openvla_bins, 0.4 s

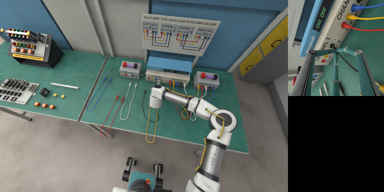R 122 -104 1012, 16 -47 87, -10 87 49, 3, tips 0 -6 198, 8 4 199, -8 4 199. Base. Camera 888, 0 -48 -88

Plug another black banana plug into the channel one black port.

131 119 131 128 127 126 10 128 132 126 122 125 125 134 125 125 128 128 128
